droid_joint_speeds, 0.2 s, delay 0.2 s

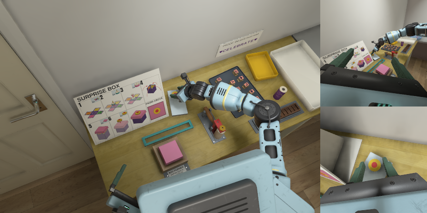R joints 108 59 -106 74 80 -31 -161, 662 -467 54, 61 5 -79, 8 -100 0, 51. L joints 64 20 -26 137 -121 65 -11, 419 -3 365, 39 -92 -11, -88 -33 -33, 110. Torso joints 427. Camera 267 72 1236, 30 -32 -90, -70 -71 2

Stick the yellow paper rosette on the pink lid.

[-0.05, -0.03, 0.01, -0.06, 0.05, 0.03, -0.06, 0.58, 0.00, 0.00, 0.00, 0.00, 0.00, 0.00, 0.00, 0.00, 0.000]
